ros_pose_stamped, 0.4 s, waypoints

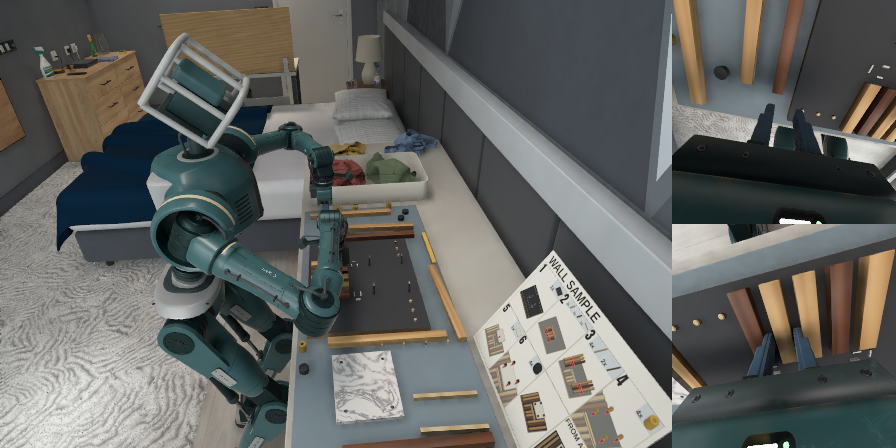R 347 -56 52, 0 0 -100, 1 100 0, 27. L 332 206 122, 0 0 -100, -1 -100 0, 27. Base. Camera 352 -1030 858, 1 85 -53, 100 -4 -5
right_pose: {position: {x: 0.3467, y: -0.0557, z: 0.0522}, orientation: {x: 0.005, y: 1.000, z: 0.000, w: 0.001}}
right_gripper: {position: 0.0271}
left_pose: {position: {x: 0.3325, y: 0.2063, z: 0.1224}, orientation: {x: -1.000, y: 0.006, z: 0.000, w: 0.001}}
left_gripper: {position: 0.0271}
base: {forward: 0.0000, left: 0.0000, turn_left: 0.000}

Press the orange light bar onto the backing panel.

right_pose: {position: {x: 0.3460, y: -0.0562, z: 0.1125}, orientation: {x: 0.005, y: 1.000, z: 0.000, w: 0.001}}
left_pose: {position: {x: 0.3324, y: 0.2064, z: 0.1222}, orientation: {x: -1.000, y: 0.006, z: 0.000, w: 0.001}}
